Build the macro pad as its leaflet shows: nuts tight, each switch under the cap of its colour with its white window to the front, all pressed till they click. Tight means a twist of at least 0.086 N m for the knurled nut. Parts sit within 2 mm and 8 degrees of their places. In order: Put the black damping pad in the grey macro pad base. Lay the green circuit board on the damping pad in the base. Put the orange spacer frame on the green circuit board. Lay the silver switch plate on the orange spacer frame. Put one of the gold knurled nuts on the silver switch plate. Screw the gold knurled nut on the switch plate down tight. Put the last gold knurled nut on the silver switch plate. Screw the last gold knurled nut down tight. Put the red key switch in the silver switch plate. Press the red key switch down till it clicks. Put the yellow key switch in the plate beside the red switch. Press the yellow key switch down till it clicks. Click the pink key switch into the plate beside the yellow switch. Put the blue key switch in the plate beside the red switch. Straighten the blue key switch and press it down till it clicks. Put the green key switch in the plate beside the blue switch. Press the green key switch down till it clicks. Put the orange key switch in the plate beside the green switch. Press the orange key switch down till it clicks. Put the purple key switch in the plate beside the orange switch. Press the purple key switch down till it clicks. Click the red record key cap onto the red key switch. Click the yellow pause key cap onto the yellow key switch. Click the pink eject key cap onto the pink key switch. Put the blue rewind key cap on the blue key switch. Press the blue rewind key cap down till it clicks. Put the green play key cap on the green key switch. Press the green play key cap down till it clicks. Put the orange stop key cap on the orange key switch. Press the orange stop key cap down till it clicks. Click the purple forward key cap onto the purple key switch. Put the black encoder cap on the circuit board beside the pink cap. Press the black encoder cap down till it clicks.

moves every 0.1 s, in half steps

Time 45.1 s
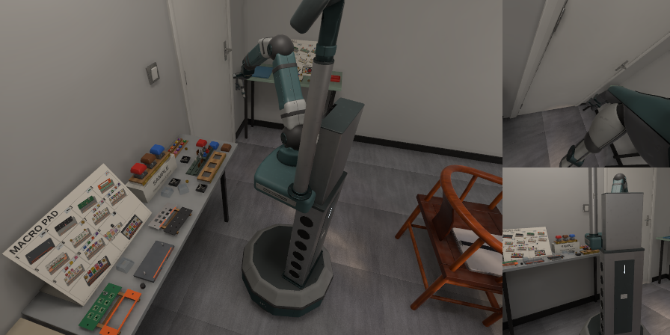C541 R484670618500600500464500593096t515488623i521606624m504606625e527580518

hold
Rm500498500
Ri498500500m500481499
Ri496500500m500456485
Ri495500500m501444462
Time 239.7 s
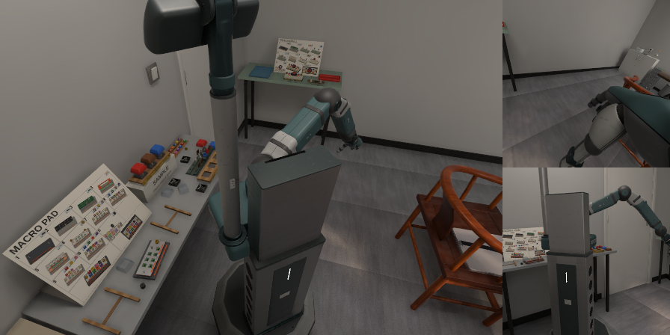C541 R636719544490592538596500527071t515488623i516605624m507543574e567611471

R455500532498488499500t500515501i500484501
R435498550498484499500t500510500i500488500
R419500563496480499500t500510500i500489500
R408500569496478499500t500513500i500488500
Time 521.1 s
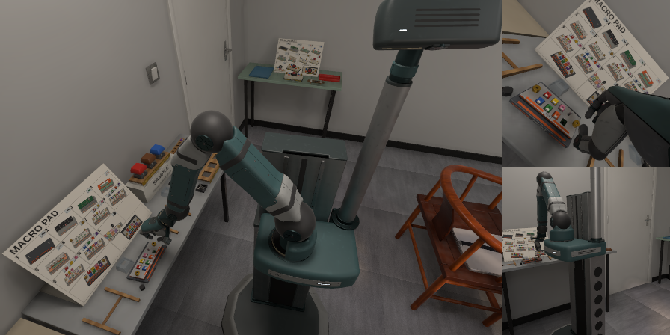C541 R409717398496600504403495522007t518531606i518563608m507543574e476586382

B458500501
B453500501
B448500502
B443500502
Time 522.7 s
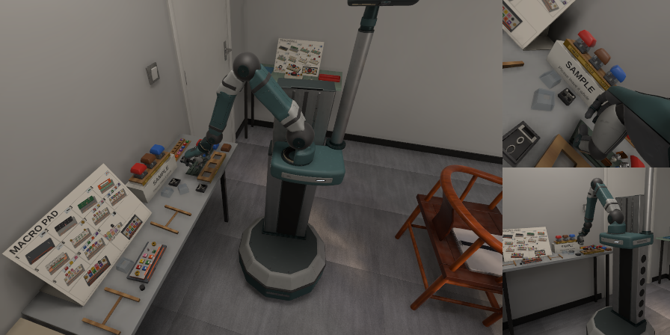C541 R428717505496600504402495520007t518531606i518563608m507543574e495586488

B427500502
B429500502
B432500502
B435500501
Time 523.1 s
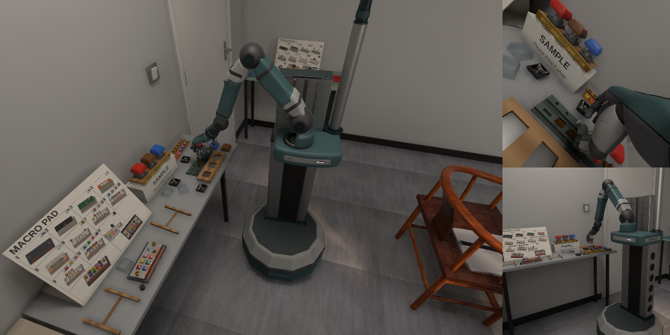C541 R432717530495600504402495520007t518531606i518563608m507543574e500586517

B439500501
B443500501
B447500501
B452500501
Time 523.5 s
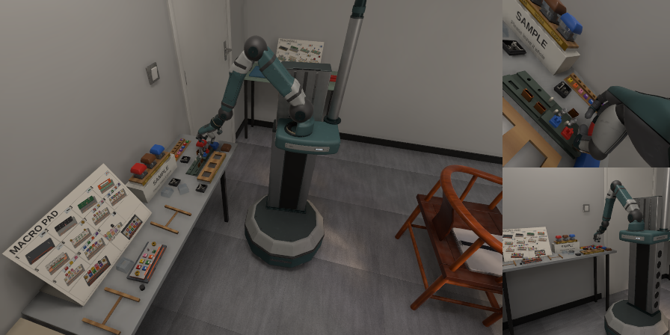C541 R436717553495600504402495520007t518531606i518563608m507543574e504586541

B458500501
B464500501
B470500501
B475500501
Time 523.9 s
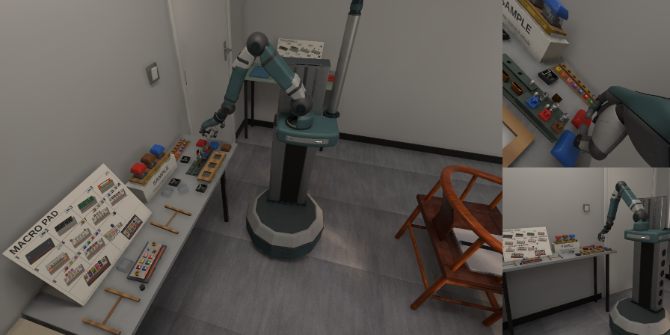C541 R438717570495600504402495519007t518531606i518563608m507543574e506586556

B482500500
B488500500
hold
hold
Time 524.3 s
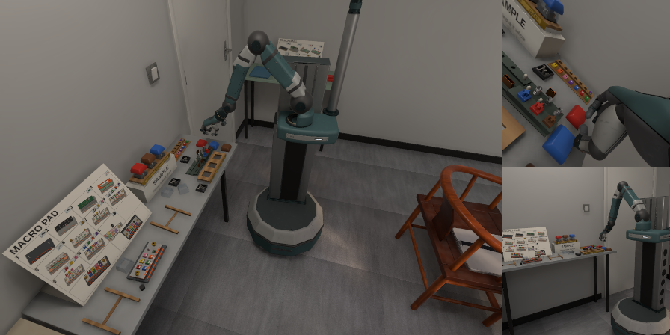C541 R439717574495600504402495519007t518531606i518563608m507543574e507586561

hold
hold
hold
R481504507
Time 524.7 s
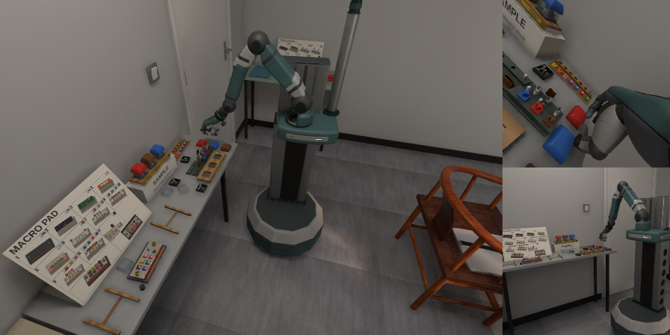C541 R439717574495600504402495519007t518531606i518563608m507543574e507586561

R459506515500502500500
R433512524499502502500
R415514530500502503500
R406516534500502503500
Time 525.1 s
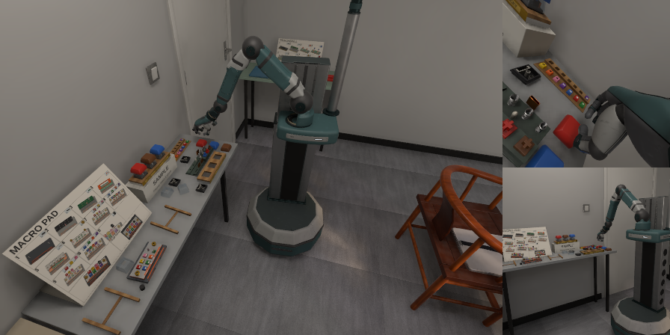C541 R424720579495600504402494521007t518531606i518563608m507543574e501592563

R401516537500502503500
R400516539500504503500
R401516534
R408522532501502506500
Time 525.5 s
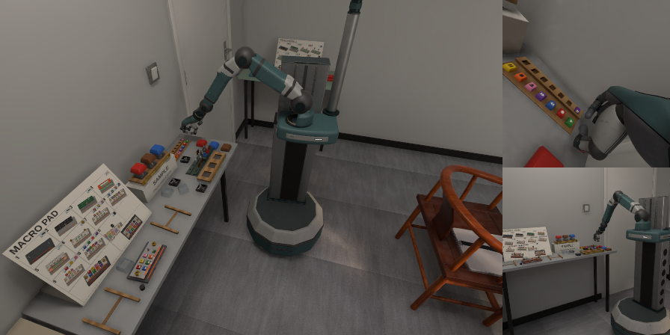C541 R406723585494600504403494522007t518531606i518563608m507543574e492604567

R422528528
R449534520
R475536508
R493524502
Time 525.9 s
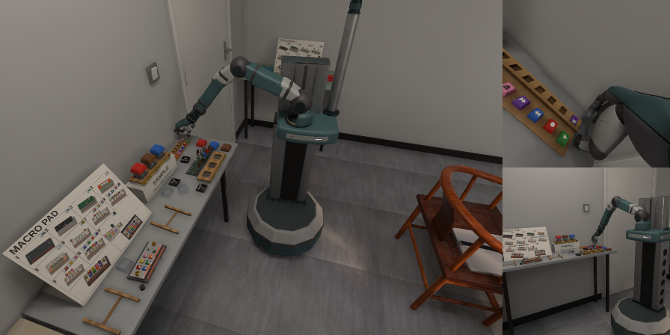C541 R394730589493600504403492523007t518531606i518563608m507543574e486616569

hold
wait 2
R500500500
hold
hold
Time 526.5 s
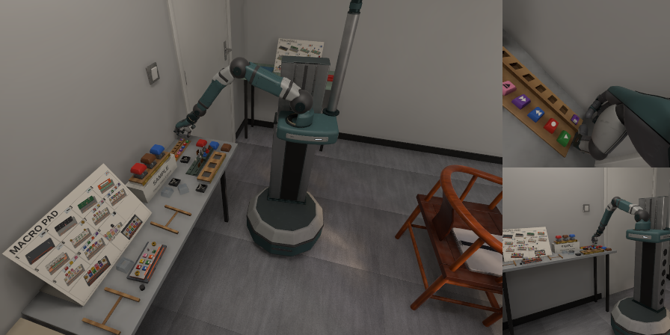C541 R394731590492600504403491523007t518531606i518563608m507543574e486617569

R489510491497500500500
R480518483
R483524486497500500500
R494522495
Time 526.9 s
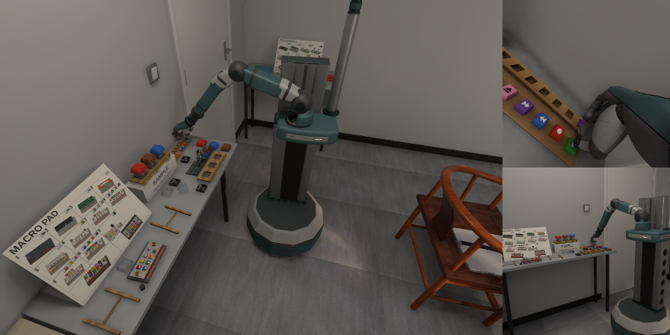C541 R391735587492600503403492523007t518531606i518563608m507543574e484620568

hold
R500504500
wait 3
Rt500505500i500495500
hold
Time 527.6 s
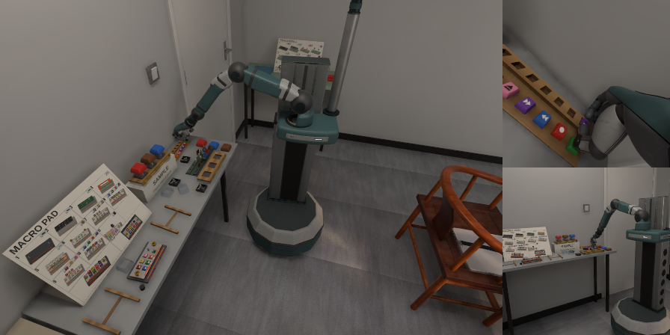C541 R391735587492600503403492523006t518532606i518562608m507543574e483622568

hold
Rt500499500i500499500
R500502500t500502498i501497498m500500499
Rt500505496i501494496m500500497
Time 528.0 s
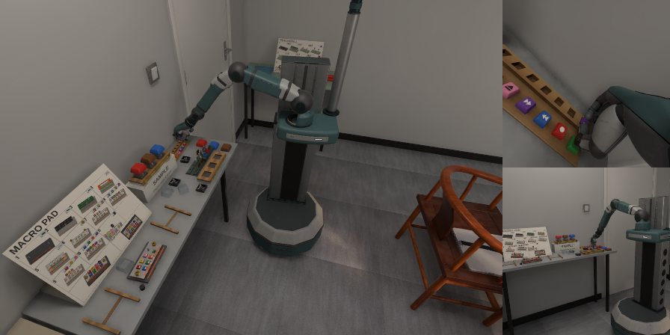C541 R391735587492600503403492523003t518533607i518560608m507543574e483622568

Rt501507496i502492496
Rm500500497
R500496500t501508496i502491496m500500497
R500486500m500500497
